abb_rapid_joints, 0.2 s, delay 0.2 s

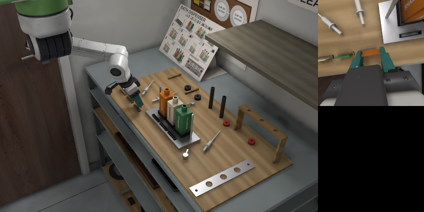R joints -92 69 115 120 -45 -63 -40, 677 133 64, 37 0 -93, 0 -100 0, 45. Torso joints 570. Base. Camera 154 -934 950, 41 68 -61, 86 -51 0
MoveAbsJ [-92.1,68.5,115.2,119.6,-44.9,-63.3,-39.5], vmax, fine, tool0;
g_MoveTo 44.9;
Set_torso [570.1];
Set_base [0.0,0.0,0.0];

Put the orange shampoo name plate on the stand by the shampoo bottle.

MoveAbsJ [-78.6,64.5,108.5,120.4,-46.0,-76.7,-48.9], vmax, fine, tool0;
g_MoveTo 34.8;
Set_base [0.1,0.0,0.0];
